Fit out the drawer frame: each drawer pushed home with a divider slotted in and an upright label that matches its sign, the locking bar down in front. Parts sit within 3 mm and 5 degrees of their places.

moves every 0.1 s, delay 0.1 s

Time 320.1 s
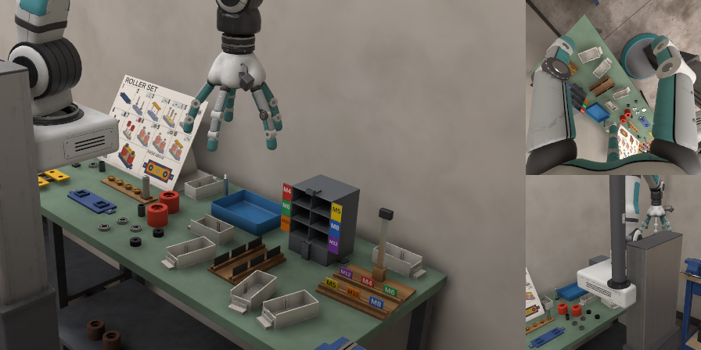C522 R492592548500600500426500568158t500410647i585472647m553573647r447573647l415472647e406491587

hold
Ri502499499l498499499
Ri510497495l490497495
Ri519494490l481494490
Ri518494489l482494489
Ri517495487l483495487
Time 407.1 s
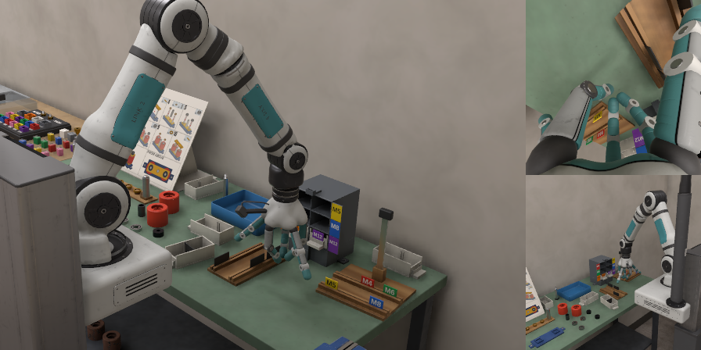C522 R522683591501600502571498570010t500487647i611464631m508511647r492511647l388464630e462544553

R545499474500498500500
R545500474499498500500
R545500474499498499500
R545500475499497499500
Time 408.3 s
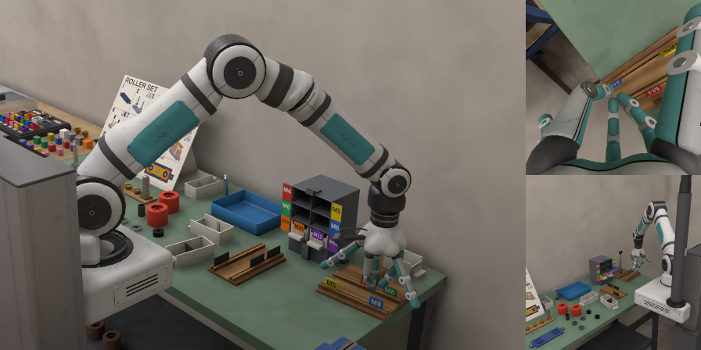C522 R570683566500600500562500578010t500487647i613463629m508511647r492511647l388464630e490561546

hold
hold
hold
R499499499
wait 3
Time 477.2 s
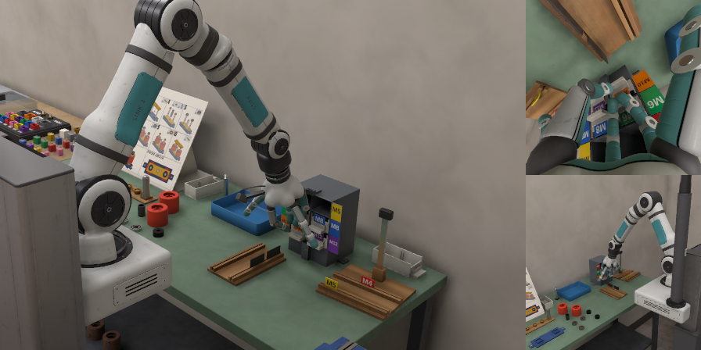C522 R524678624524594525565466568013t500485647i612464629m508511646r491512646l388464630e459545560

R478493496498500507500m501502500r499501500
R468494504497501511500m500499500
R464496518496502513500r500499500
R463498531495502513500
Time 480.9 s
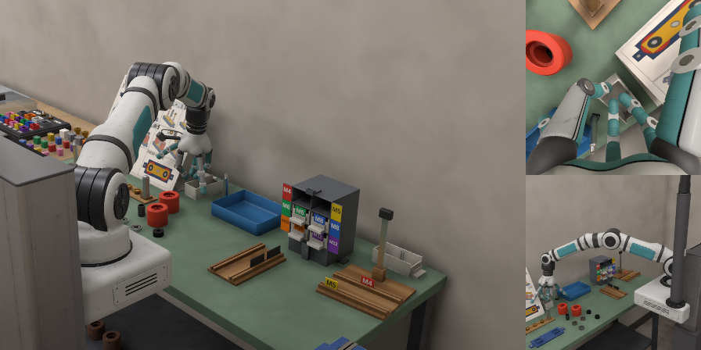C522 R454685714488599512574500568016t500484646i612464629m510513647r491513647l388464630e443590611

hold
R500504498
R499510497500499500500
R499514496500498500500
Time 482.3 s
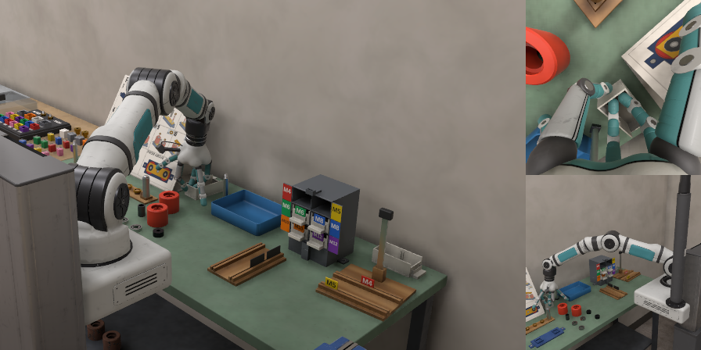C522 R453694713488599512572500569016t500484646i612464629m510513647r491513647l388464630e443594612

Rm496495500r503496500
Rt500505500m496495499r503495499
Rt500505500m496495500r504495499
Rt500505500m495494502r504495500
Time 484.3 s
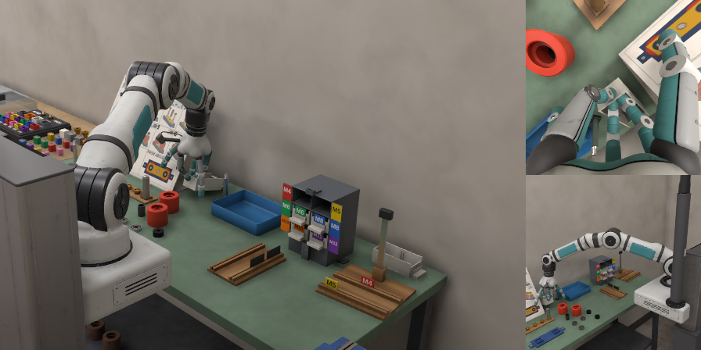C522 R453687713488599512572500569000t500494645i592470644m506507648r494507647l407470643e443590611

hold
R500498498
R499493497
R499487496500499500500
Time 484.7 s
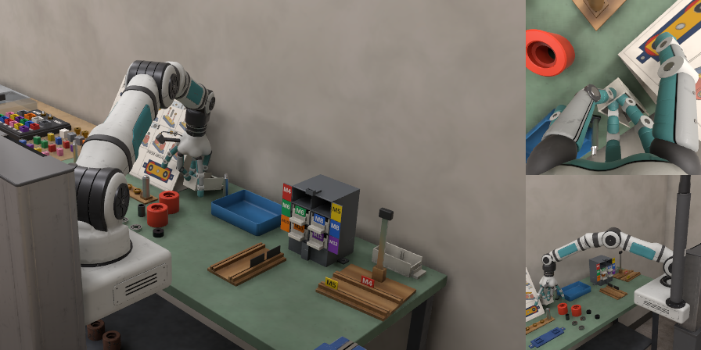C522 R453686713488598513572500569000t500494645i589471645m506507648r494507647l410471645e443588610

R500479492500496500500
R502473488500492500500
R506473484500485500500
R510478482500478500500
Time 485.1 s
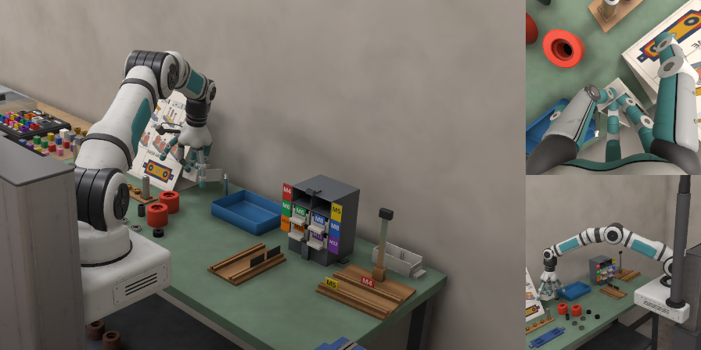C522 R454677709487598512566500575000t500494645i589471645m506507648r494507647l410471645e443583608

R512482480500473500500
R513484479500471500500
R514485478500471500500
R514486478500470500500
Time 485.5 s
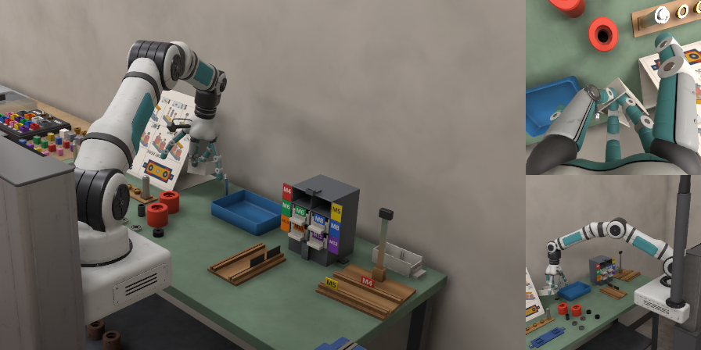C522 R459670701483598505530500595000t500495645i589471645m506507648r494507647l410471645e445577604

R513487476500470500500
R513489475499470500500t500518488m484480482r515482483
R514491472500470499500
R515494469500471500500
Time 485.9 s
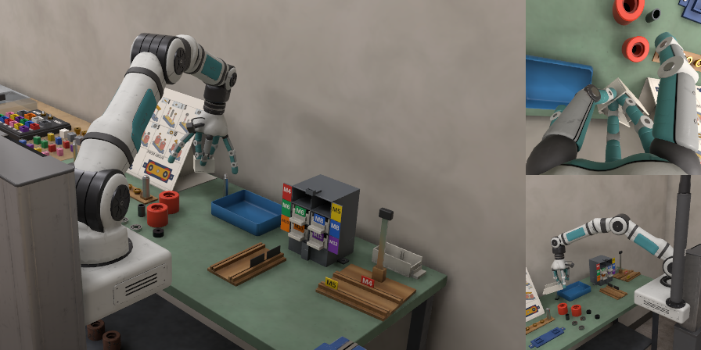C522 R467665689483598497479500598000t500495645i589471645m505507648r494507647l410471645e448570599

R514497465500471500500
R514501461500470500500
R514505457500470500500
R513509455499470500500
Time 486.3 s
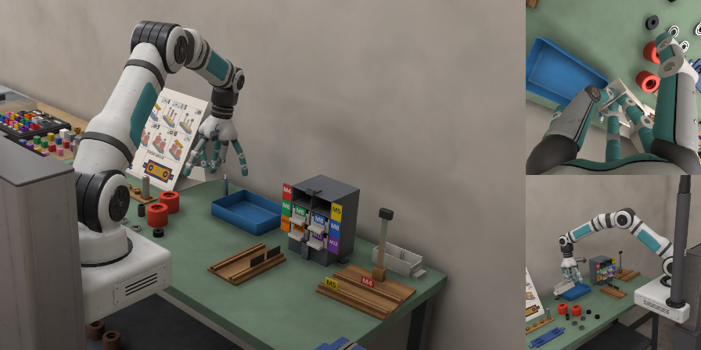C522 R473666673486598490438499579000t500495645i589471645m505507648r494507647l410471645e450562591

R512511458499471499500
R510511463500471499500
R508510469500470500500
R506509472500470500500
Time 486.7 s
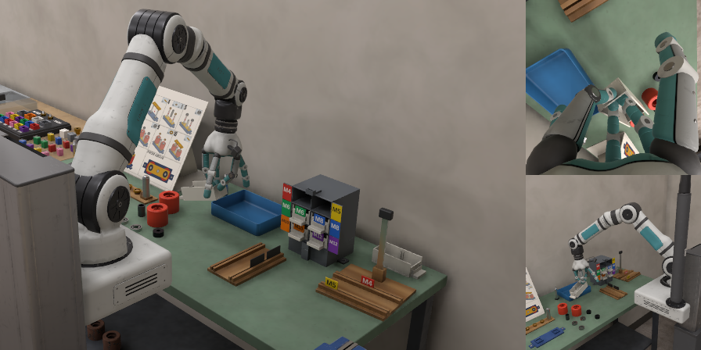C522 R478671658492599485413500549000t500495645i589471645m505507648r494507647l410471645e450558586

R505509475500470500500
R504509478500471500500
R504509479499471500500
R503509480500470500500
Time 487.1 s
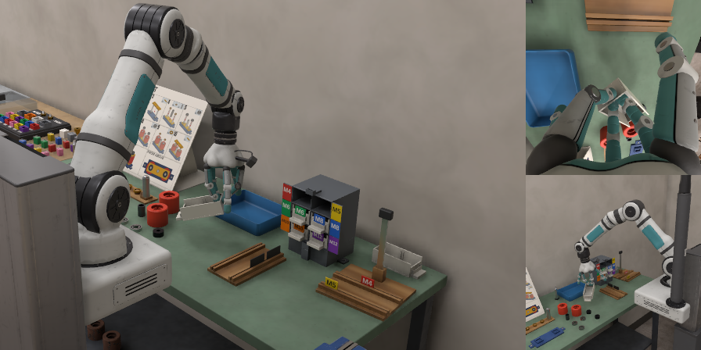C522 R481675648499598483400500506000t500495645i589471645m505507648r494507647l410471645e449554583

R503509481500470500500
R503509481500471500500
R503508481500471500500
R503508481500471500500
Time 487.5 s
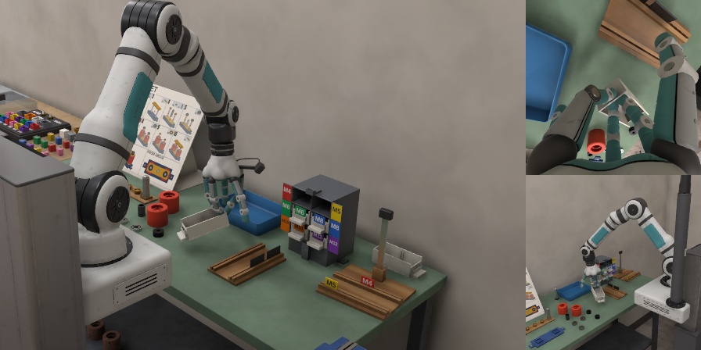C522 R483680639508598484410500456000t500495645i589471645m505507648r494507647l410471645e448551579

R503508483500474500500
R503506485500479500500
R502504489500486500500
R501501494500492500500
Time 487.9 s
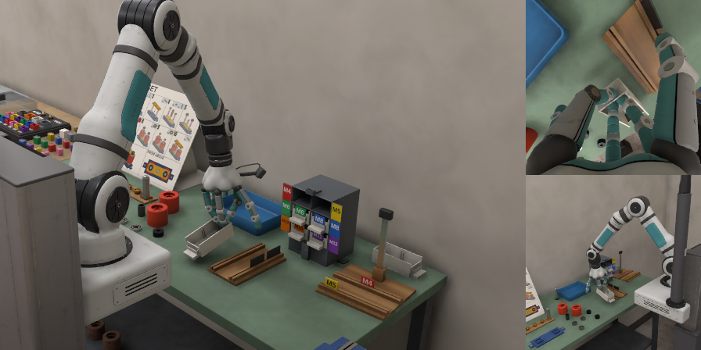C522 R485683634512598487428500431000t500495645i589471645m505507648r494507647l410471645e448549576

R500500497500496500500
R500499498t500517488r516481483
R500499498
R500499498500500500500
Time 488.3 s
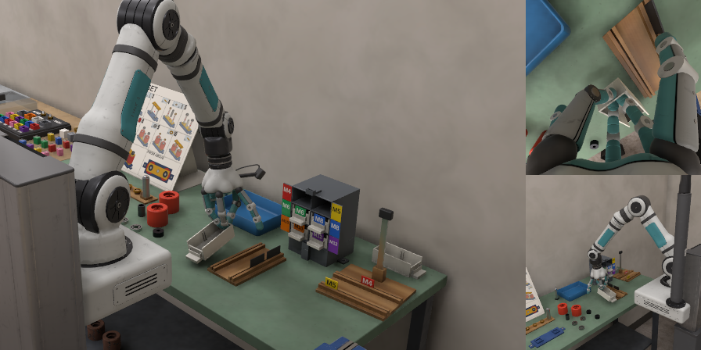C522 R485684633513598488432500427000t500495645i589471645m505507648r494507647l410471645e448549575

hold
hold
hold
R500505499
R500510499501500500500
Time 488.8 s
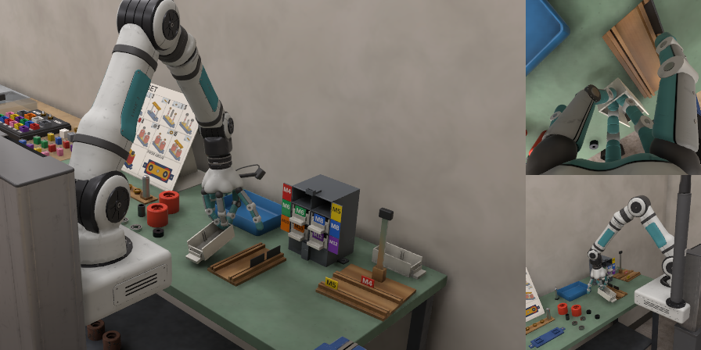C522 R485684633513598488432500427000t500495645i589471645m505507648r494507647l410471645e448549575

R500512499
R500512499
R500513499
R500512499
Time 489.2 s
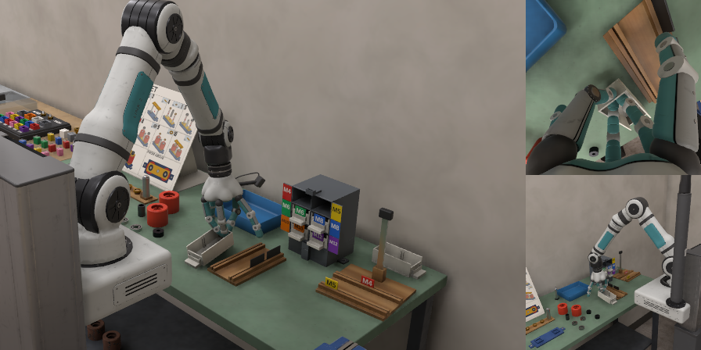C522 R485691633513598488432500427000t500494645i589471645m506507648r494507647l410471645e449552579

R500511498
R500508499m483481482r516482483
R500504499
hold
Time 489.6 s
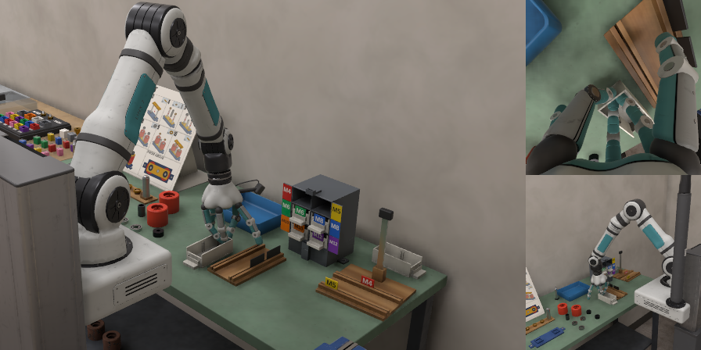C522 R485695633513598488432500427000t500494645i589471645m506507648r495507647l410471645e450554581

hold
Rt500514491m487485488r513486488
Rt500505497m495495496r504495496
Rt500499500m500501500r500501500
hold
Rt500500499m500500499r500500499
Rt500500499m500500499r500500499
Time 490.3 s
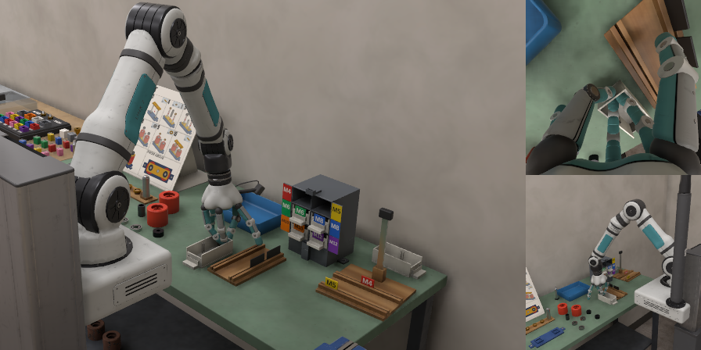C522 R485695633513598488432500427005t500492646i589471645m507509649r493509647l410471645e450554581

Rt500498499m501502499r499502499
Rt500493500i508497496m503505499r497504500l492498496
Rt500492501i513496492m502504499r498503500l487496492
Rt500495501i516495490l487496492
Rt500499501i513496491l487496491
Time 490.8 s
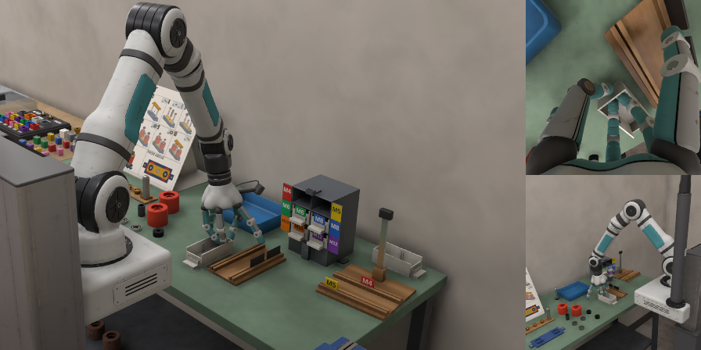C522 R485695633513598488432500427015t500484646i601467639m509513647r491512647l400467639e450554581

Ri510497493l490497492
R500498499i507498494l492497493
R500492499
R500486499l497499497
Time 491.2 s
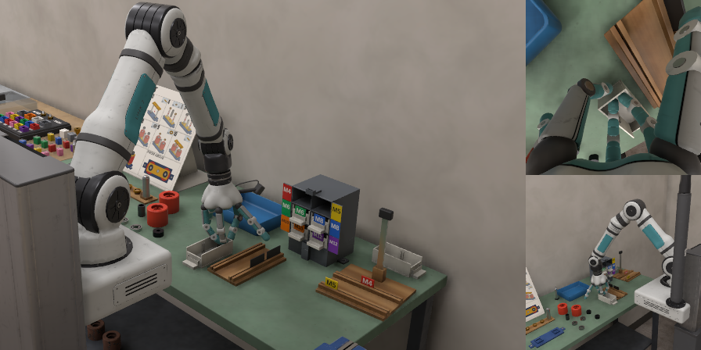C522 R485694633513598488432500427015t500485646i611464631m510513647r491512647l390464631e450554581

R500484498500503500500i502499498m499500500
R500485498501508500500
R501490499501516500500
R501494499501523501500
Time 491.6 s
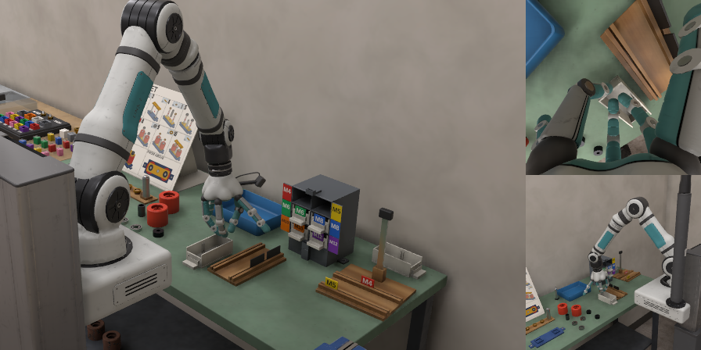C522 R485688633512599488425501433015t500485646i613463629m509513647r491512647l388463629e449551578

R501496499501528501500
R501497498501530500500
R501496498501531500500
R502496497501532500500
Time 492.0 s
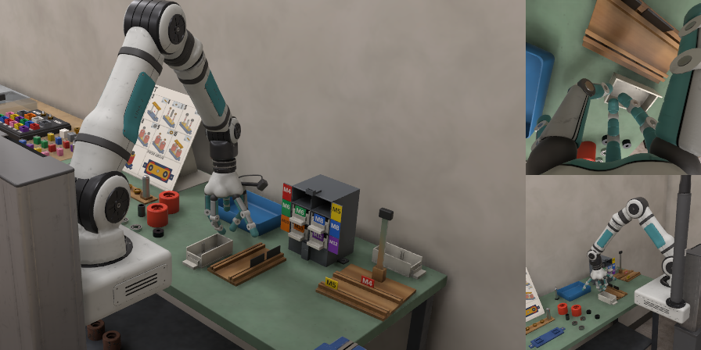C522 R485687633506599486404501471015t500485646i613463629m509513647r491512647l388463629e450551578

R502496497501532500500
R502497497502532499500
R502497496502532499500
R502496496501532500500
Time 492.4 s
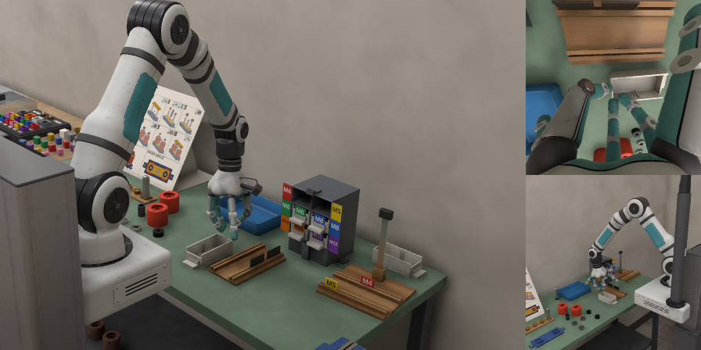C522 R486685632499599487402502520015t500485646i613463629m509513647r491512647l388463629e452551577

R503496496501532500500
R503497495501532499500
R503497494501531499500
R503497494501531499500
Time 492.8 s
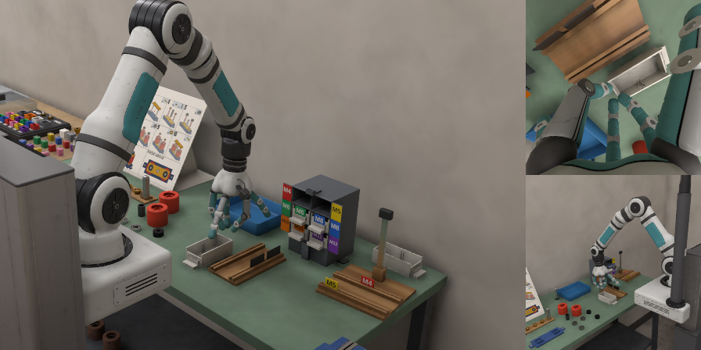C522 R487684630494599491427502568015t500485646i613463629m509513647r491512647l388463629e454550574

R504497494500532500500
R504497494500532500500
R504497494501532499500
R504497493501532498500
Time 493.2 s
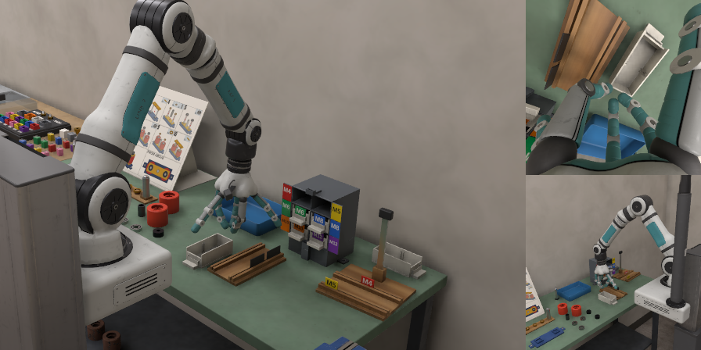C522 R488683629491599494462502593015t500485646i613463629m509513647r491512647l388463629e454549572

R504498493500532499500
R504498493500531499500
R504498492500531499500
R505497492500532499500
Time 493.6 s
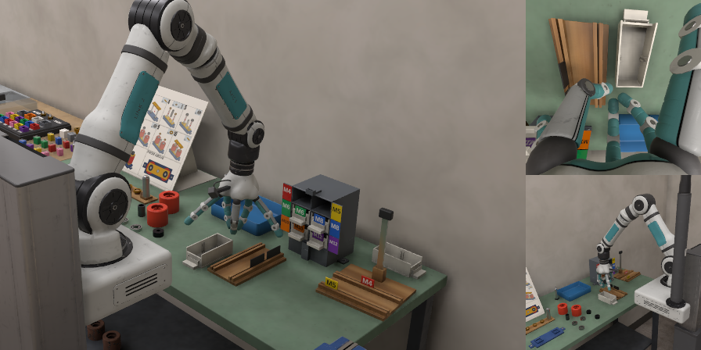C522 R490683626492600499510502599015t500485646i613463629m509513647r491512647l388463629e455547569

R505498492500532499500
R505498491499532499500
R505498491499532499500
R506498491499532499500
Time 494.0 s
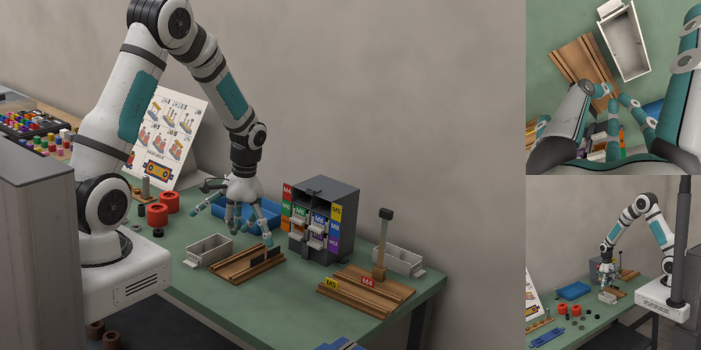C522 R493682623493600502556502583015t500485646i613463629m509513647r491512647l388463629e454546566

R506499490499532499500
R506499491500532499500
R506499491500532499500
R506499490499532499500
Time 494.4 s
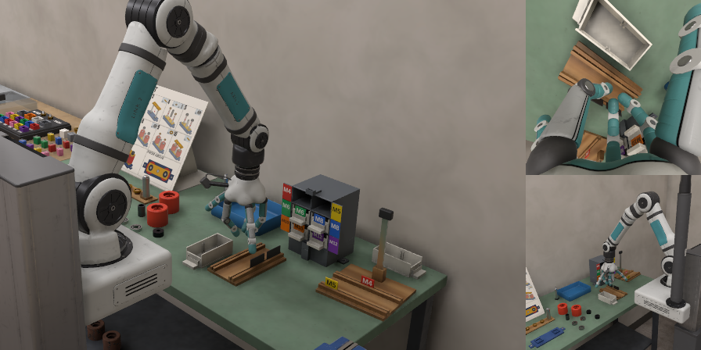C522 R496682619497600504591502541015t500485646i613463629m509513647r491512647l388463629e454544563

R506499490499532499500
R507499491499532499500
R507500490499532500500
R507500490499531500500
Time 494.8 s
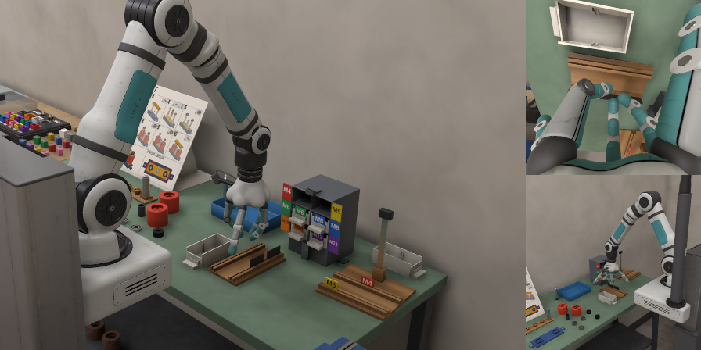C522 R499682616499600503600501493015t500485646i613463629m509513647r491512647l388463629e455544562

R507500490499531500500
R507501490499532500500
R507501490499530500500
R506501491499526500500
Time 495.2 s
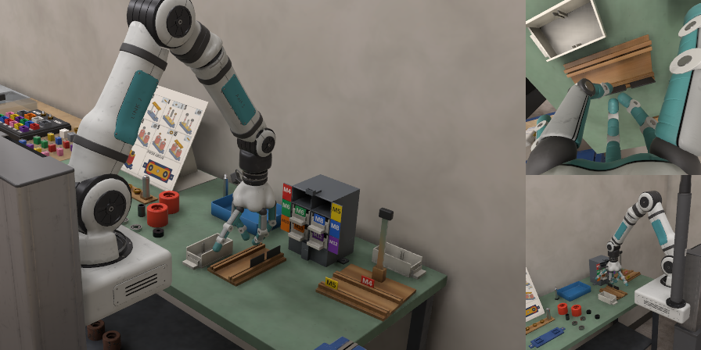C522 R502683612500600502585501448015t500485646i613463629m509513647r491512647l388463629e456544561

R504500493499518500500
R502500496499510500500
R501499497500505500500
R501499498500502500500
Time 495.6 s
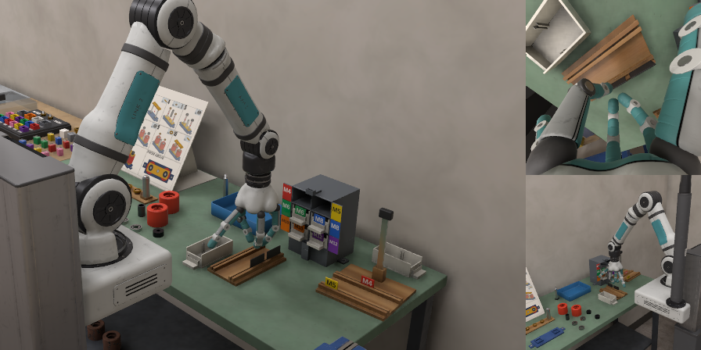C522 R504683610500600500574500433015t500485646i613463629m509513647r491512647l388463629e457544561

hold
R500499499500500500500
hold
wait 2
R501505497m500499499
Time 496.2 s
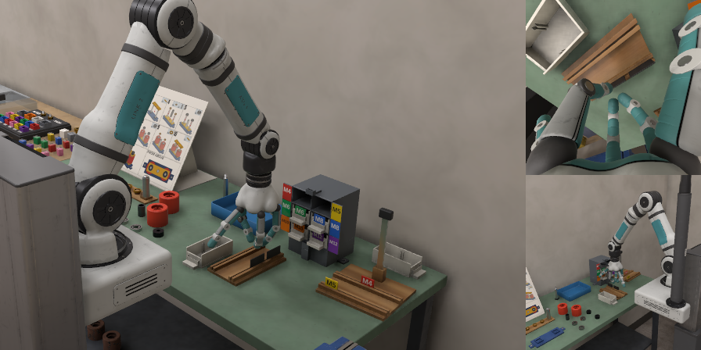C522 R504683610500600500573500432015t500485646i613463629m509513647r491512647l388463629e457544561

R502512496
R503517496m500499500
R503518496
R501515496
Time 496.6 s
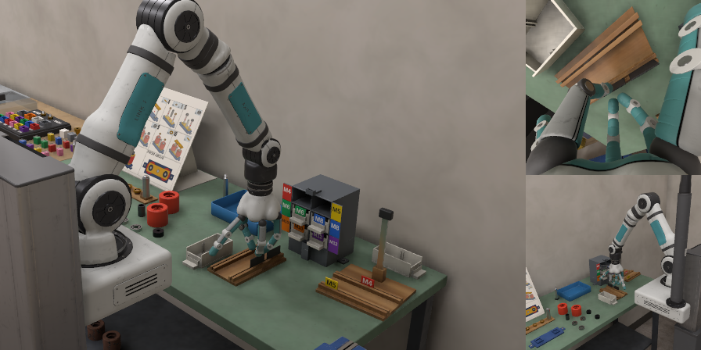C522 R505689609500600500574500432014t500485647i613463629m509512647r491512647l388463629e460546563

R500511498
R500505499
R500501499
hold
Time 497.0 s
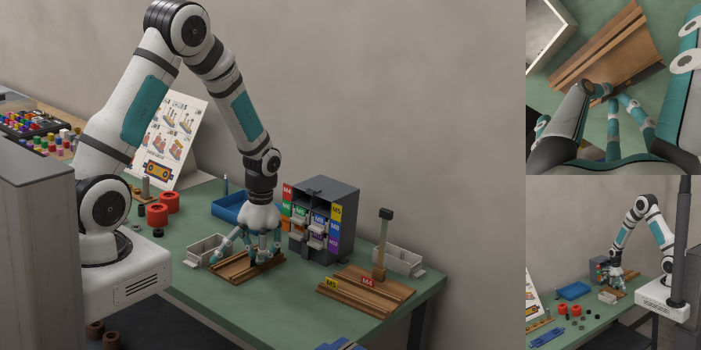C522 R505693609500600500574500432014t500485647i613463629m509512647r491512647l388463629e462549565

hold
Rt500503500m498497500r502497500
Rt500505500m497495500r503495500
Rt500505500m497495500r504495500
Rt500505500m496495499r504495499
Rt500505500m495494501r505494501
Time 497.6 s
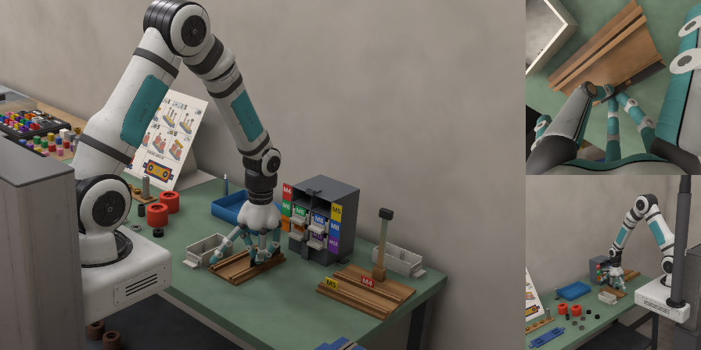C522 R505693609500600500574500432006t500489647i613463629m507508647r493509648l388463629e462549565

Rt500505500
Rt500503498i499500501m496497496r504496496l500500501
Rt500505496i494502505m495495493r505495493l502501502
R500497499l506502505
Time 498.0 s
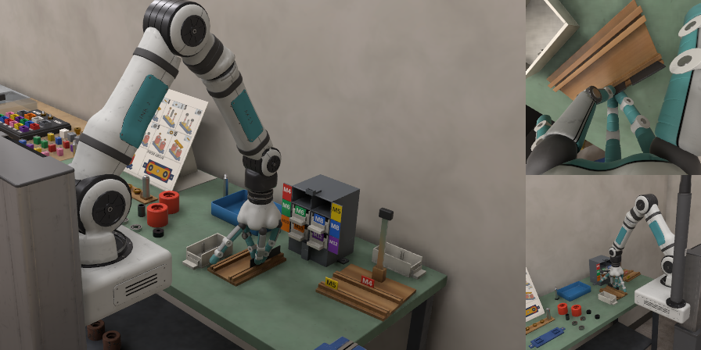C522 R505693609500600500574500432002t500491647i612463629m506506649r494507649l387463629e462549565

R500490499i494502505l506502505
R499485499500499500500i494502505l506502505
R499483499500497501500t500503498i494502505l506502505
R499485499499492501500i494502504l506502504
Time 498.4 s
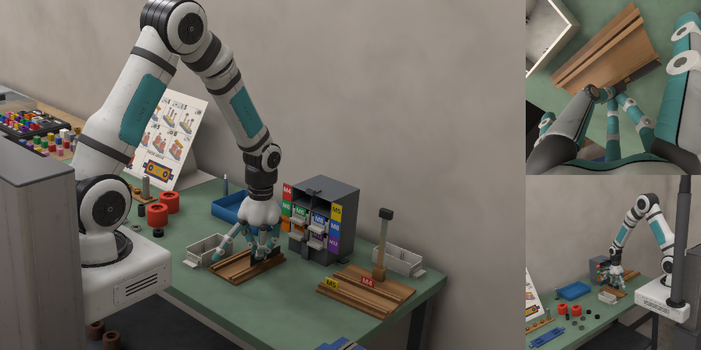C522 R505689609500600500574500433002t500493646i606466635m506507648r494507647l393465634e460547563

R498489499499485500500i494502504l506502504
R495492501498478500500t500504498i494502504l506502504
R492492503498473501500i494502503l505502503
R488492505498470500500l505502503
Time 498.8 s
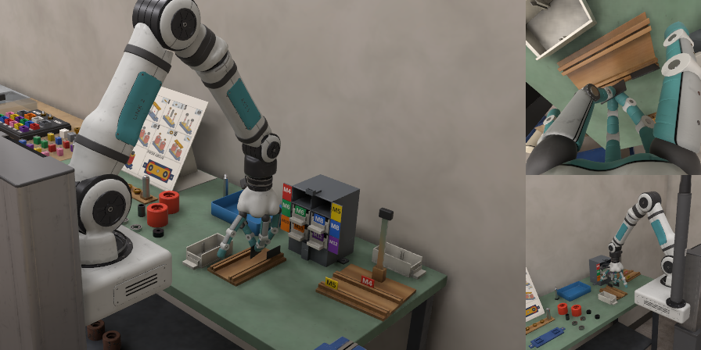C522 R504684609500600498587499450002t500492646i598468640m506507647r494507647l401468639e458545562

R483493507498470500500i497501501l504501503
R478495510497470500500
R474496513497470500500
R471497515498470500500l501500500
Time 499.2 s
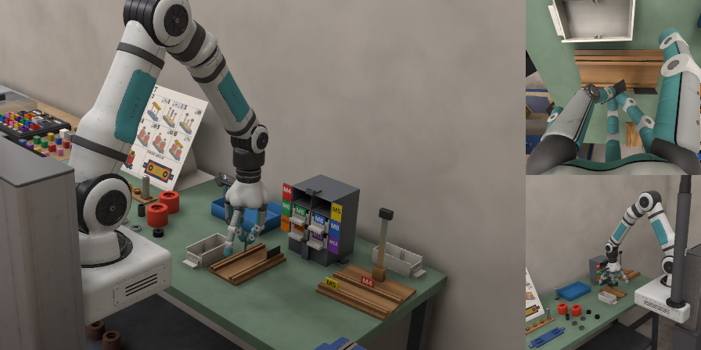C522 R497682612501600494600498494002t500492646i593470643m506507647r494507647l405469643e453544562

R470499514498470499500l500500499
R472500513498470499500
R474502512499470499500l500501500
R478503511499471499500
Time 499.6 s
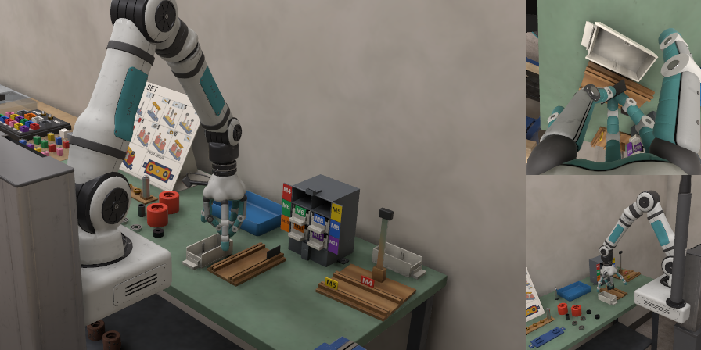C522 R484681619506600492592497540002t500492646i593470643m506507647r494507647l406469643e447543565

R481504508499474499500l500500501
R486503505499480499500
R492502502500487500500
R496501500500493500500
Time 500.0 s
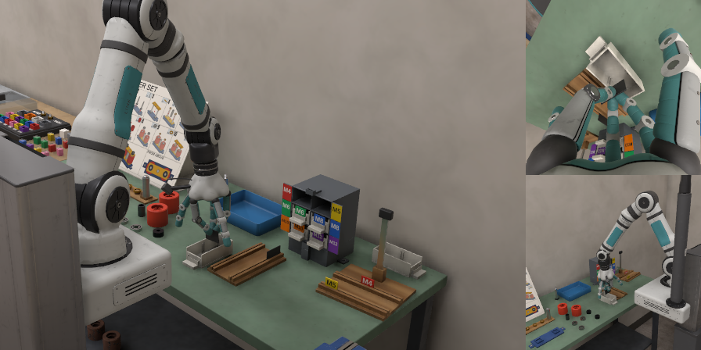C522 R475683623511599494568497573002t500492646i593470643m506507647r494507647l406470643e443543567

R498500500l499499499
R499499500500499500500
hold
Rl501500500
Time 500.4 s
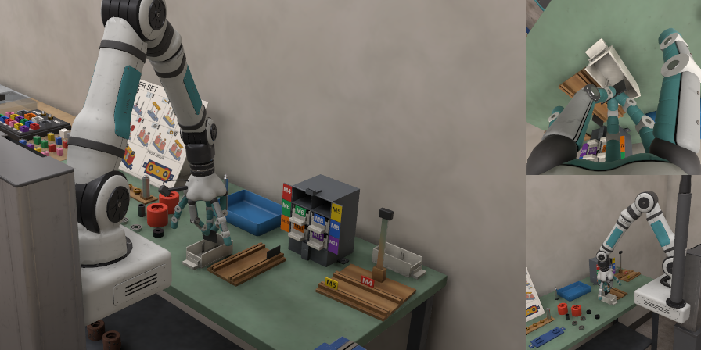C522 R474684623511599494564497576002t500492646i593470643m506507647r494507647l406469643e442543567

hold
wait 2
R501502499501501500500t500507495i501500500m493492494r507492494l499500500
R502505500502502500500t500512492m490489491r509489491l500501500
R502505500t500513492i498501501m490488491r510488491l502501501
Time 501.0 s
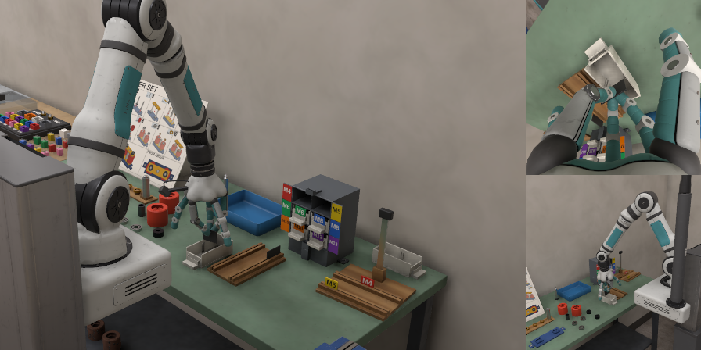C522 R475685624511599495565496575001t500493645i594469642m506506647r494507647l406469643e443543568

R500503499i496501502m490488491l503501502
R499501500501500501500t500512493l503501501
R498500500r510488491l503501501
R498499500502500501500i498501501m490488490
